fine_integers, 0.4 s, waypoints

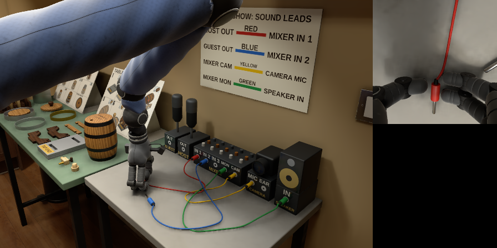R 663 32 4, 10 7 -99, -78 -62 -13, 21, tips 0 -23 159, 15 21 159, -15 21 159. Camera 195 -773 595, 59 72 -37, 77 -63 0
66257,3191,410,-27276,13208,-936,2131,0,-2291,15864,1517,2091,15946,-1517,2089,15933

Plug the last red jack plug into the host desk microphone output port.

66265,3158,210,-27190,13220,-873,1025,0,-1654,15864,1517,1463,16026,-1517,1561,16004
